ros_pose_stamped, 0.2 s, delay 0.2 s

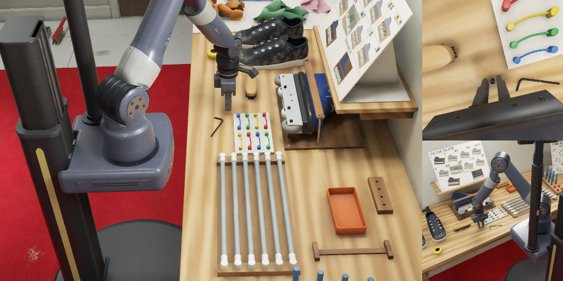R 346 296 20, -2 0 -100, -1 -100 0, 20. Base. Camera 326 -1271 1144, -2 78 -63, 100 0 -4
pose: {position: {x: 0.3457, y: 0.2959, z: 0.0197}, orientation: {x: 1.000, y: -0.004, z: -0.008, w: 0.001}}
gripper: {position: 0.0197}
base: {forward: 0.0000, left: 0.0000, turn_left: 0.000}

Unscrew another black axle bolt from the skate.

pose: {position: {x: 0.3480, y: 0.2958, z: 0.0523}, orientation: {x: 1.000, y: -0.004, z: -0.008, w: 0.000}}
